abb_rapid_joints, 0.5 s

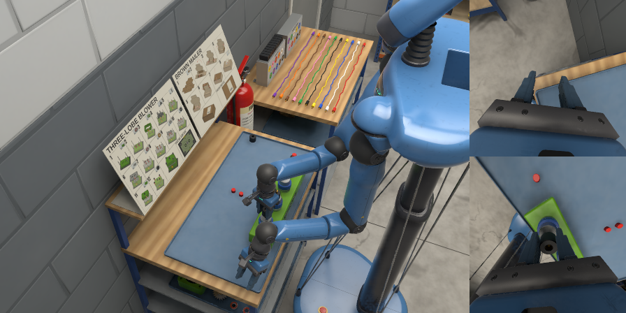R joints -54 30 73 0 -103 165, 390 215 168, 1 0 -100, 94 -35 0, 33. L joints 39 -8 113 -11 -81 -155, 353 492 128, 18 38 -91, 90 -43 0, 47. Torso joints 809. Base. Camera 41 1214 1557, 30 -63 -71, -91 -41 -2
T_ROB_R: MoveAbsJ [-54.3,29.7,73.4,-0.2,-102.7,164.6], vmax, fine, tool0;
T_ROB_R: g_MoveTo 33.3;
T_ROB_L: MoveAbsJ [39.2,-8.4,112.5,-10.7,-81.3,-155.4], vmax, fine, tool0;
T_ROB_L: g_MoveTo 47.1;
Set_torso [808.7];
Set_base [0.0,0.0,0.0];

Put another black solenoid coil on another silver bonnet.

T_ROB_R: MoveAbsJ [-54.3,29.4,70.6,-0.2,-99.5,164.6], vmax, fine, tool0;
T_ROB_R: g_MoveTo 27.2;
Set_base [-0.1,0.1,0.0];
